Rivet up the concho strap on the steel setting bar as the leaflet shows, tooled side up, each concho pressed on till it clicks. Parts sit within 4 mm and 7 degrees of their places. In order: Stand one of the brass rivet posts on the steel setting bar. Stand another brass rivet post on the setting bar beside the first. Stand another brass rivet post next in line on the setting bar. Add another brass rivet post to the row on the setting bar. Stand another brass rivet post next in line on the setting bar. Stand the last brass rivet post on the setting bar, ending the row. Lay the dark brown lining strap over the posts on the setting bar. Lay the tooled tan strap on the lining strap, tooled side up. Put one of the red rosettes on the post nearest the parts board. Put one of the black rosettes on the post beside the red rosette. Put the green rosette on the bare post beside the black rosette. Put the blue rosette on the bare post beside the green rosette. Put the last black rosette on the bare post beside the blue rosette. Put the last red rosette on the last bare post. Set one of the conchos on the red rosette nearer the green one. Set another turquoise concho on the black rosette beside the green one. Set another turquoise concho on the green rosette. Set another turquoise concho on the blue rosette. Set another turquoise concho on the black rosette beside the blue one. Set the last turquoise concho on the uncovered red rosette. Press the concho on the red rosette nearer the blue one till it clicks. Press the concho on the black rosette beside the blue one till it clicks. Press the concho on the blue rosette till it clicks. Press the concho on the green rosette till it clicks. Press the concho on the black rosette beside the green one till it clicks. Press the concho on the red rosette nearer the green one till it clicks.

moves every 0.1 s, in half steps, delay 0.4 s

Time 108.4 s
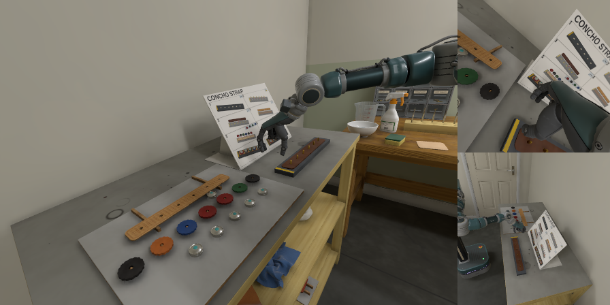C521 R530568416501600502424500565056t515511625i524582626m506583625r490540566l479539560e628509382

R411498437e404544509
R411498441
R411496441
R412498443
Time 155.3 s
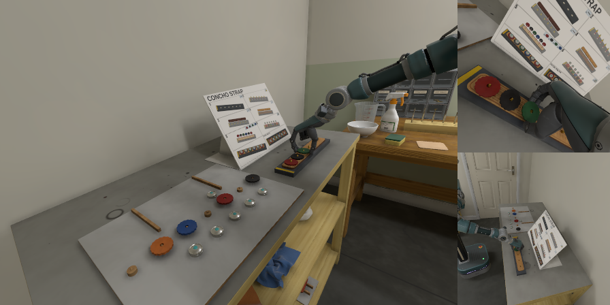C521 R565579441501600500424501565041t515517624i524573626m506573625r490543556l478541551e639496375

Rt500496500r500499503l500499503
Rr500498507l501498506
Rr500500504
R500492498r500500504l500500503
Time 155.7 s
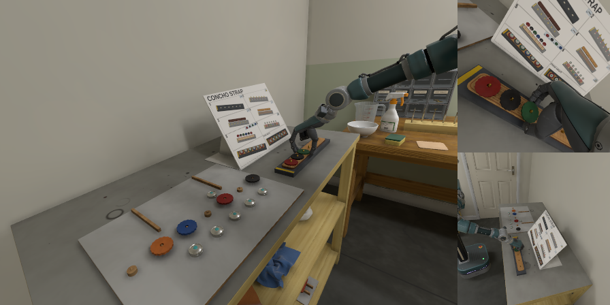C521 R565579441501600500424501565046t515515624i524576625m506575625r490543556l478541551e639496375

R500482498r500500502l500500502
R499468494r500500502l500500502
R497456490
R479452477r500499501
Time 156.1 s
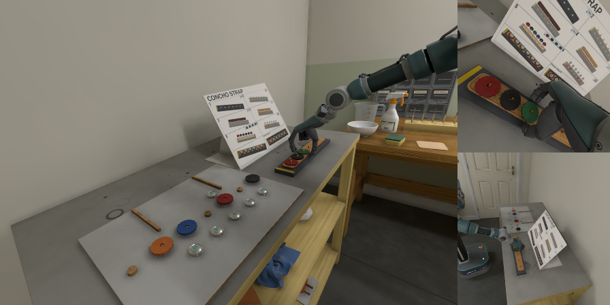C521 R565579441501600500424501565057t515511624i524583626m506583625r490541562l479539557e639496375

R453460450r500499501
R432474428
R423486422
R421494420
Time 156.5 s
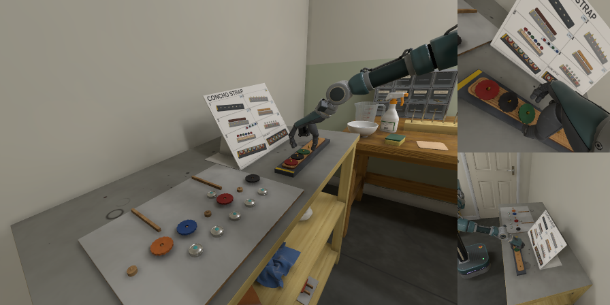C521 R565574440501600500424501565057t515511624i524583626m506583625r490541565l478539559e640494373

R421498420
R423500420
R421498420
R421498420
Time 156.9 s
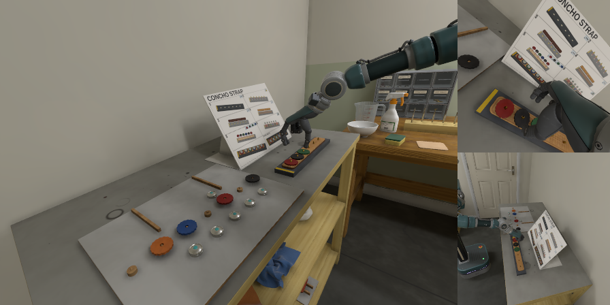C521 R552568428501600500424501565057t515511624i524583626m506583625r490540566l478539559e639492374

R421498420
R423498420
R423498420500498502500e430576521
R423498420e420574517
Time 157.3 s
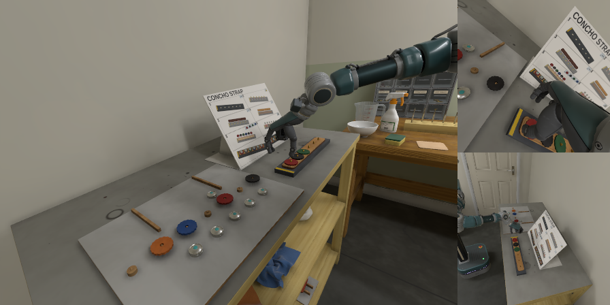C521 R536568412501600500424501565057t515511624i524583626m506583625r490540566l478539559e633501379

R423498420e411572512
R423498420e402570505
R423496422e395562498
R423498420e392554492
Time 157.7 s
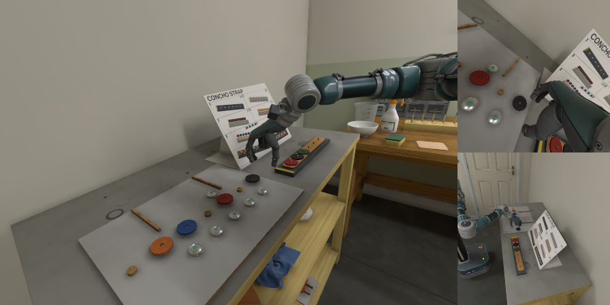C521 R519568396500600500424500565057t515511624i524583626m506583625r490540566l478539559e621518384

R423498422502500500500e393546486
R423498422e392538478
R423498420e393530472
R423500420e397524467
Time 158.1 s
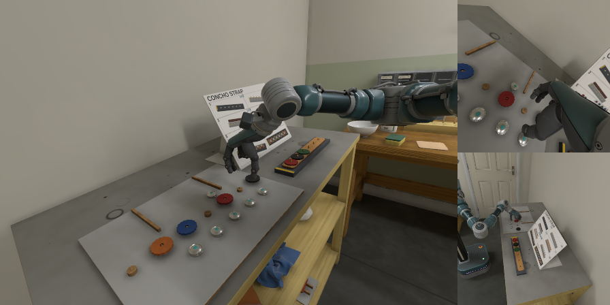C521 R502568380500600500424500565057t515511624i524583626m506583625r490540566l478539559e600533386

R423504422
R432512430
R446522445
R467528464500500502500
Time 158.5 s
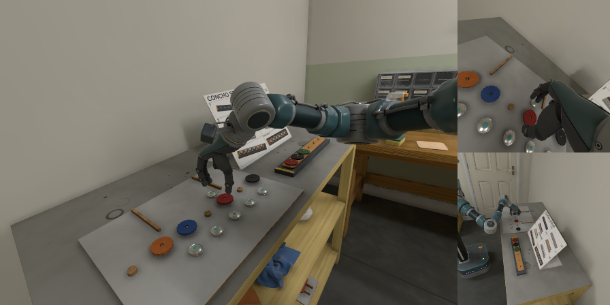C521 R485568364500600500424500565057t515511624i524583626m506583625r490540566l478539559e576541382

R485532482
R499528494
R502518498
R502510498
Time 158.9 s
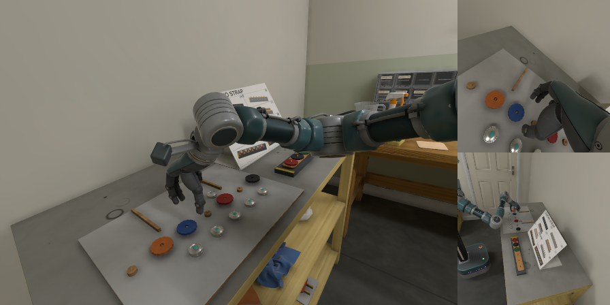C521 R471570350501600500424501565057t515511624i524583626m506583625r490540566l478539559e558545374

hold
R500502498
hold
hold
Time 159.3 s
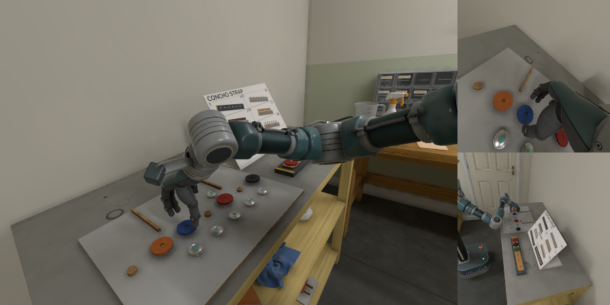C521 R469576348500600500424500565057t515511624i524583626m506583625r490540566l478539559e558548372

hold
R502512498
R504524499
R504530499
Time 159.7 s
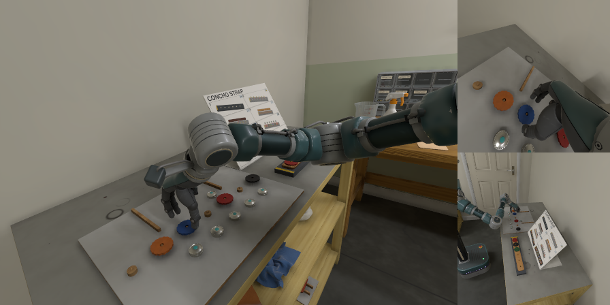C521 R469577348500600500424500565057t515511624i524583626m506583625r490540566l478539559e558548372

R502524500
R500518498
R500512498
hold
R501504496
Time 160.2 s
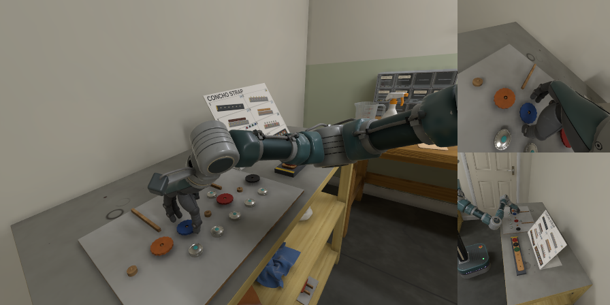C521 R469581348500600500424500565057t515511624i524583626m506583625r490540566l478539559e559550372

R501504496502500500500t501501500
hold
R502504498
hold
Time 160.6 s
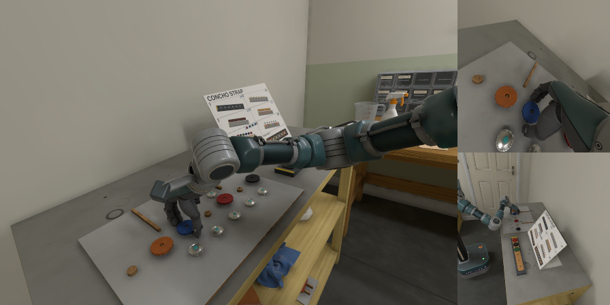C521 R469584349500600500424500565057t515511624i524583626m506583625r490540566l478539559e560551371

Rt501503500i500497500m500497500
R502500498t501505500i500495500m500495500e503494506
R502496498i500495500m500495500
Ri500495500m500495500
Rt500504500i500495500m500495500
Rt500504500i500495500m500495500
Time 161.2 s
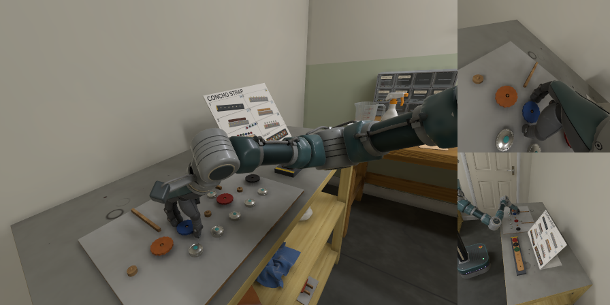C521 R469584348500600500424500565056t514511624i524582626m506582625r490540566l478539559e560551371

Rt500504500i500494500m500495500
Rt500499500i499499500m500499500
Rt500505499i499498499m500499499
Rt501510499i499497499m500497499r500500498l501500498
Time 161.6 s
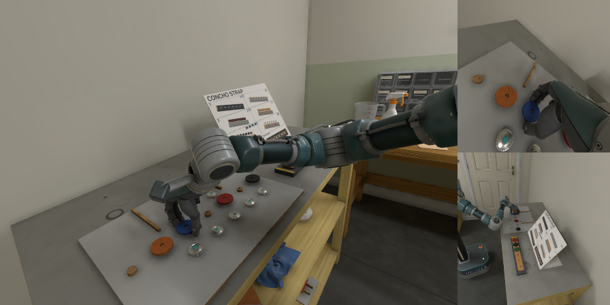C521 R469583349500600500424500565044t515516624i524575626m506575625r490540566l478539559e560550372

Rt501513498i500495499m500495498r500500497
Rr500500497l501500497
Ri499493499m500494498r500500497
R500496498m500494499r500500497l501500498
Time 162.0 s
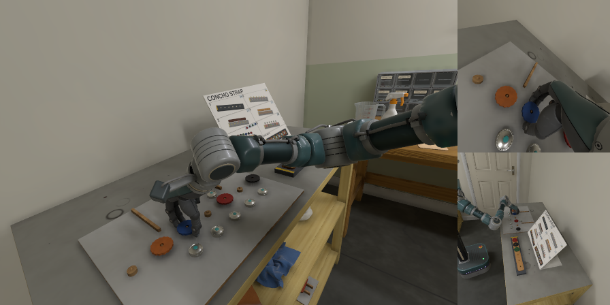C521 R469583348500600500424500565042t515516624i524573626m506573625r490540566l478539559e560550372

R502490498r500500497l500500498
R502482498
R502472498r500501497l500500498
R502464498
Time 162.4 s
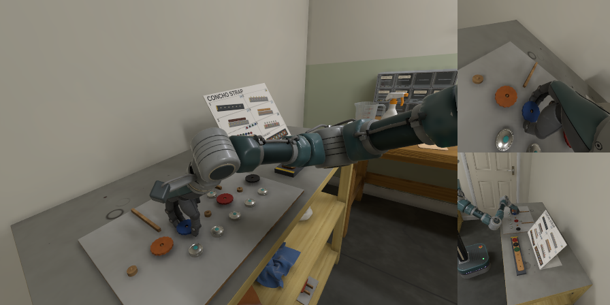C521 R469583348500600500424500565040t515518624i524573625m506573625r490540562l479539556e560550372

R511454509t500512498r500501498l500501498
R527450523
R551462548r499501499
R572478567
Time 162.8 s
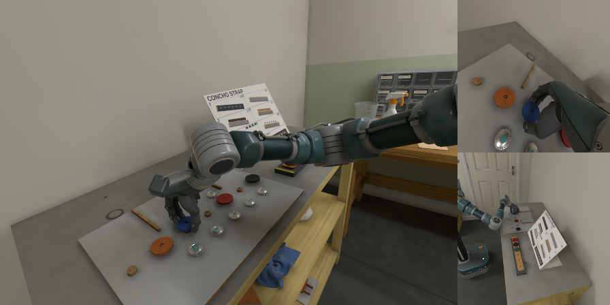C521 R469580349500600500424500565040t515518624i524573625m506573625r490540559l479540554e559549372

R581492578r500501499l500501499e605474544
R581498578e610466540
R581500578
R581500578498500498500
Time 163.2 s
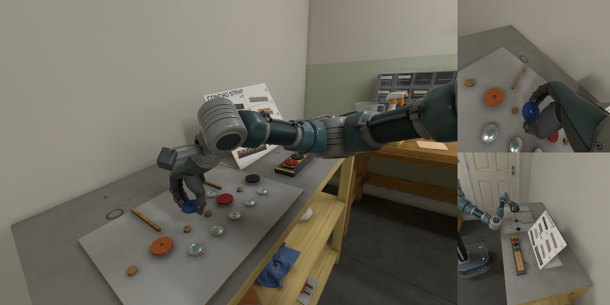C521 R475571354500600501424499565040t515518624i524573625m506573625r490541557l478540552e564545376

R581500578
R581500578
R581500580
R581500580
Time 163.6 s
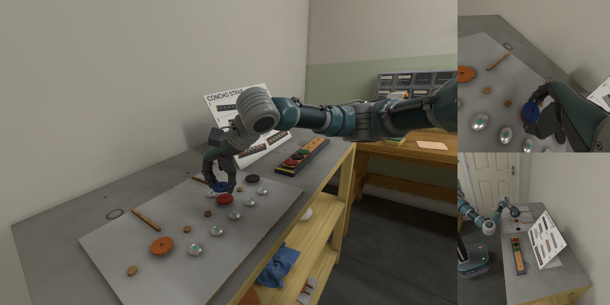C521 R492570371500600501424499565040t515518624i524573625m506573625r490542556l478541551e586539384

R583500580
R583498578
R581498578
R581500580
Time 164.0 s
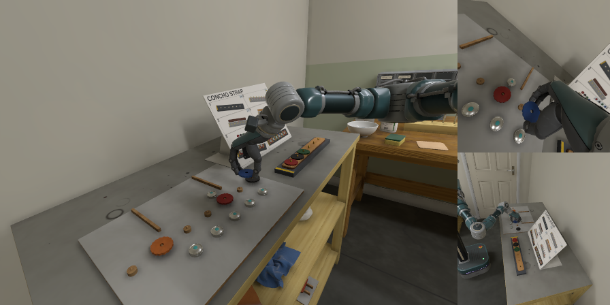C521 R509570388500600500424500565040t515518624i524573625m506573625r490542556l478541551e610528386

R581500580
R583498580
R583500578e531452476
R581500580
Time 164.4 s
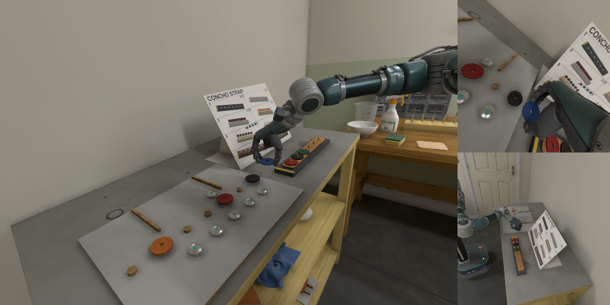C521 R526570404500600500424500565040t515518624i524573625m506573625r490542556l478541551e628510382

R581500578
R581500578
R581500578
R579502576
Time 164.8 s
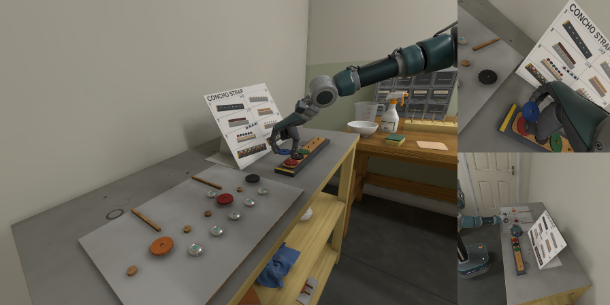C521 R544570421500600500423500564040t515518624i524573625m506573625r490542556l478541551e636496376

R567510564
R551516550
R532522530
R518522516
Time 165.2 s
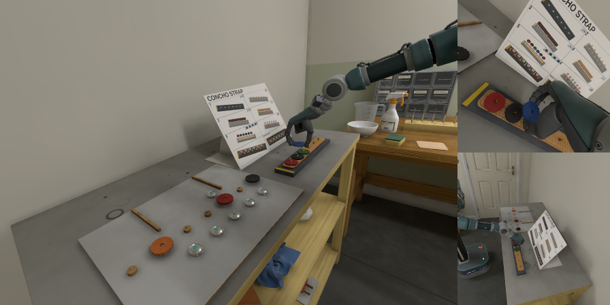C521 R561570438500600500424500565040t515518624i524573625m506573625r490542556l478541551e639492373

R506520503
R502512500
R499508496
hold
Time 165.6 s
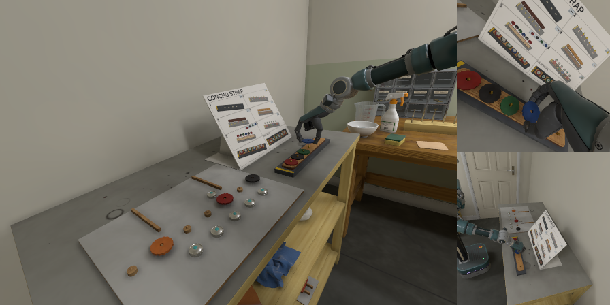C521 R573573450500600500424500564040t515518624i524573625m506573625r490542556l478541551e639496374

hold
hold
hold
hold
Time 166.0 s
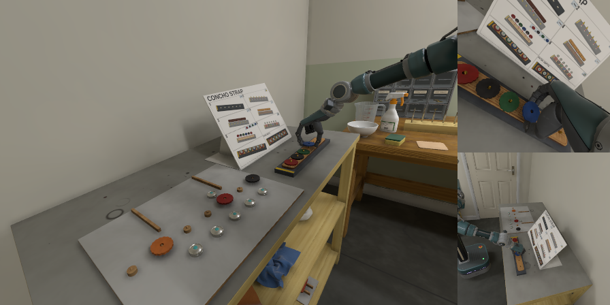C521 R574577451501600500423500564040t515518624i524573625m506573625r490542556l478541551e639497375

R502500498
R502502498
R500504498
R500504498
R499506496
R499506496
